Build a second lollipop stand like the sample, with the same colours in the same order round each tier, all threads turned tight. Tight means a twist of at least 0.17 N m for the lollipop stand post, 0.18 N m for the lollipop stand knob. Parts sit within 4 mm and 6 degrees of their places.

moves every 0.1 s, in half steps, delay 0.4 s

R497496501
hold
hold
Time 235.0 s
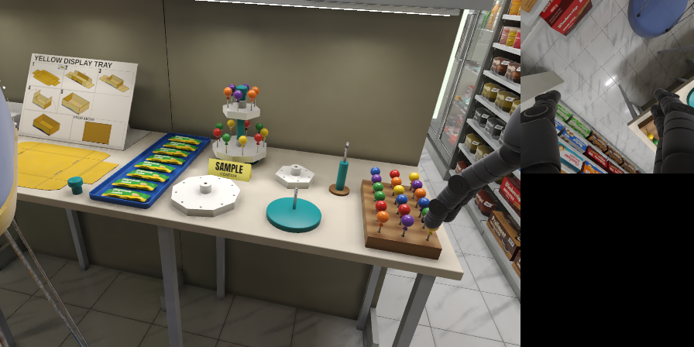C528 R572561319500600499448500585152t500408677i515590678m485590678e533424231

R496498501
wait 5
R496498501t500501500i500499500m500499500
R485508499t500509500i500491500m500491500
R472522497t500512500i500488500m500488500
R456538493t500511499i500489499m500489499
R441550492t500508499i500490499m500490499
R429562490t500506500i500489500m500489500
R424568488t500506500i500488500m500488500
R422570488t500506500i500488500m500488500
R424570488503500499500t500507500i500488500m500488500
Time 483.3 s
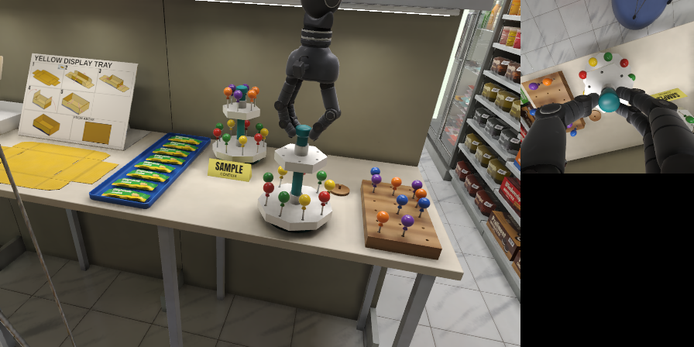C528 R530568428500600500420500559024t500477676i515523678m485524677e570441337

R501498498501532498500
R499498497500534500500
R499498497500528500500
R501498498500518500500
R501498498500514500500
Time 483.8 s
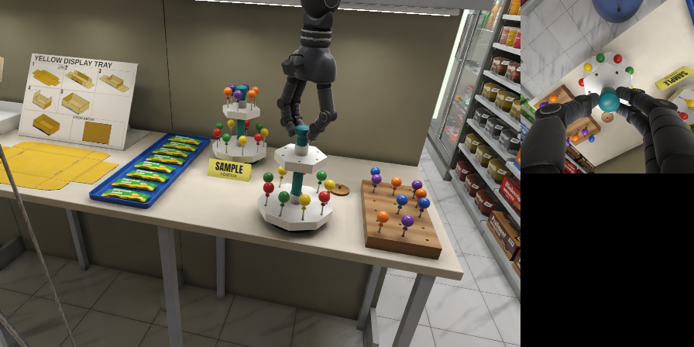C528 R530568428500600500441500581024t500477676i515523678m485524678e570442336

R499498497500500500500
hold
hold
hold
hold
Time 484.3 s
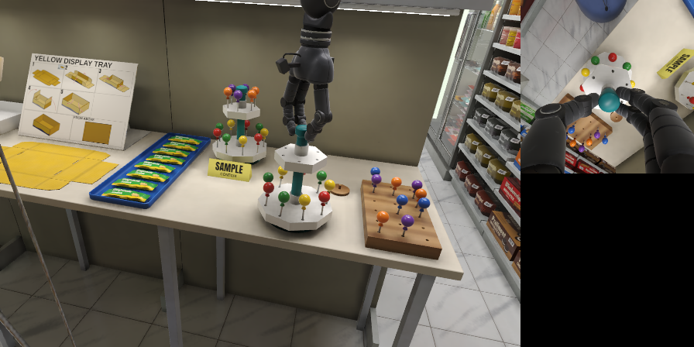C528 R529568428500600500454500589024t500477676i515523678m485524678e570442336

R496498499501504498500
R496498499501508498500
R496498499500506500500
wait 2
R494498498500504500500
R494498498500508500500
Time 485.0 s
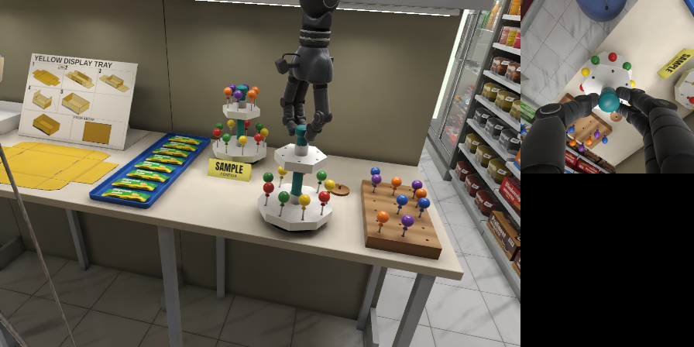C528 R529568428500600500456500590024t500476676i515523678m485524678e570441337

hold
hold
hold
R498496499500500500500
hold
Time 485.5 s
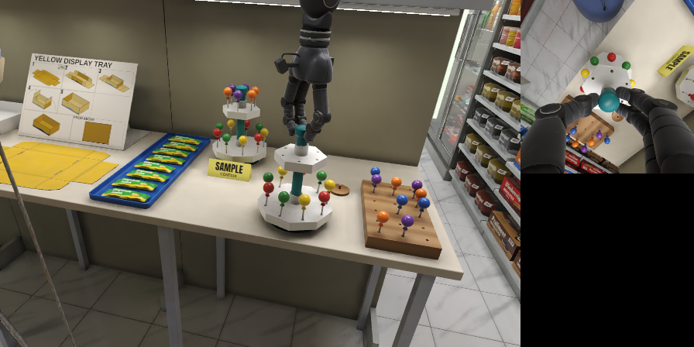C528 R529568428500600500458500591024t500476676i515523678m485524678e570441337

hold
hold
R498498499500500500500
hold
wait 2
Rt500517494i500486496m500486496
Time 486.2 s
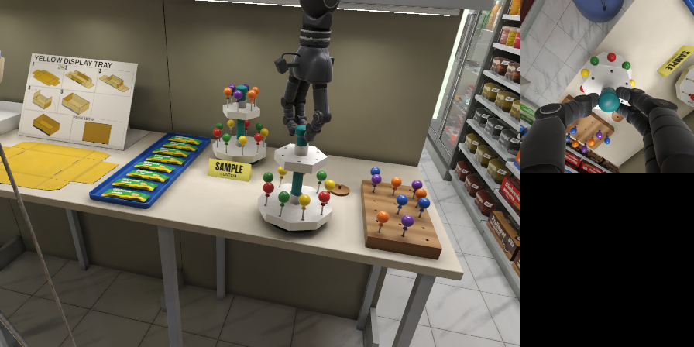C528 R529568428500600500458500591024t500476676i515523678m485523677e570441337

Rt500505499i500496499m500496499
Rt500499500i500501500m500501500
Rt500498500i500502500m500502500
R499498497t500497500i500503500m500503500
Rt500496500i500505500m500504500
Rt500496500i500505500m500504500
Rt500497500
hold
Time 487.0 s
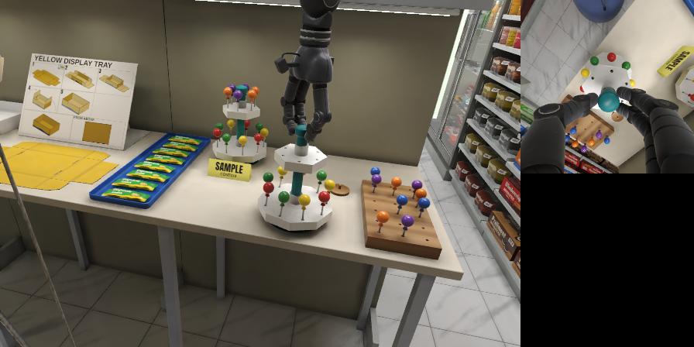C528 R529568428500600500458500591029t500474676i515525678m485526678e570441337

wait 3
R494480498500504500500
R494462498t500504500i500496500m500496500
R501450496t500503499i500497499m500498499e496474488
R513448492t500511497i500491498m500492498e492450487
R538458481500504500500t500502500i500498500m500499500e488440468
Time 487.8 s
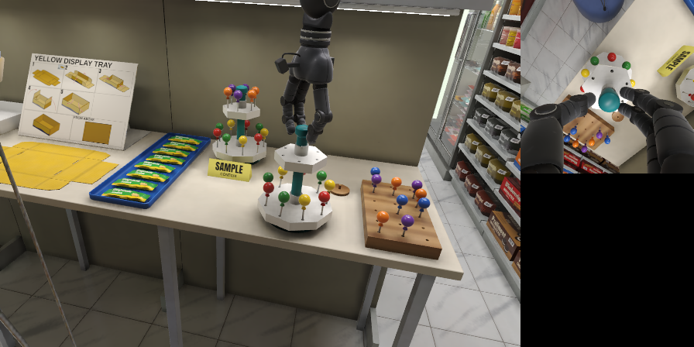C528 R529568427500600500458500591039t500469677i515530678m485530678e570441337

R563478471500510500500t500509498i500493499m500493499e486454455
R583506461500516500500t500496502i500501501m500501501e487472447
R587530456500520500500e489484452
R581554456500522500500i500503501
R569570458501522498500
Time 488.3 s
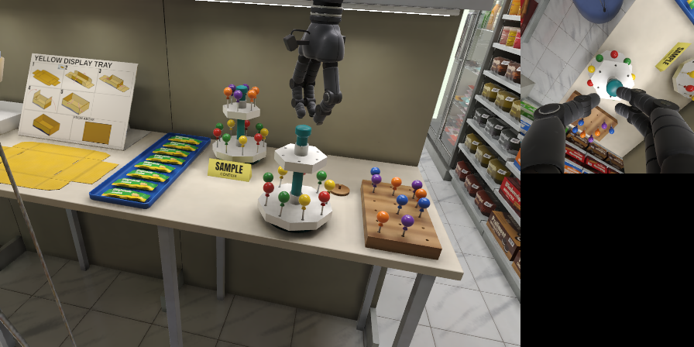C528 R535557425500600500461500592026t500476675i515525677m485525677e569432332

R563580458501524498500
R560582459501524498500e503516499
R560580459501522498500e504522499
R562576460501520498500e505520504
R555572464501516498500e506522513
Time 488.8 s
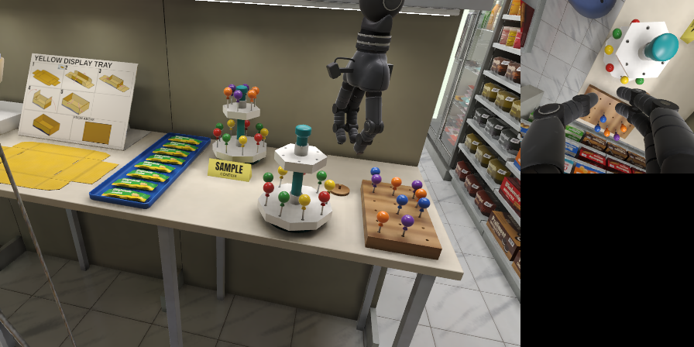C528 R558572413500600499482501598030t500473677i515525678m485525678e566428322

R544570471503510499500
R525554483
R509534492501502498500
R499518497
R496508499
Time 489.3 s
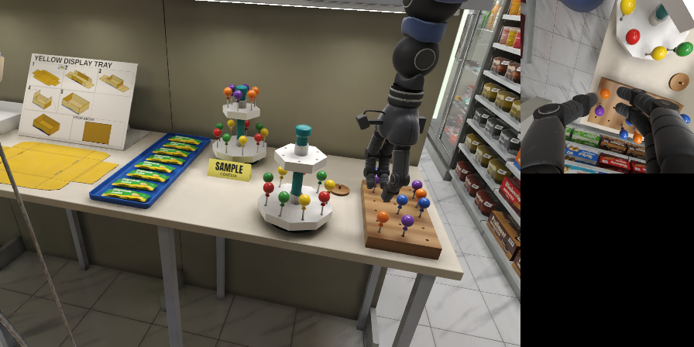C528 R572591404500600499497501600030t500473677i515525678m485525678e567432323

hold
R498498499
hold
hold
hold
